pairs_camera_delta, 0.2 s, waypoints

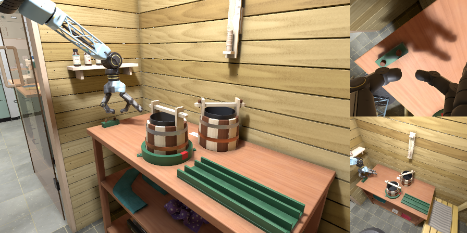R -313 -21 1141, 4 96 28, 99 -7 10, 26, tips 0 -26 158, 30 123 159, 0 24 160, -30 125 157. Camera 1191, 0 -95 -31

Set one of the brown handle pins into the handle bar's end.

position x=-21 y=+7 z=+27 rotation rx=+2.0 ry=+3.2 rz=+1.3 grip=-1 thumb thumb_x=+0 thumb_y=-1 thumb_z=+0 index index_x=+0 index_y=+2 index_z=-2 middle middle_x=+0 middle_y=+0 middle_z=+0 ring ring_x=+0 ring_y=+0 ring_z=+0
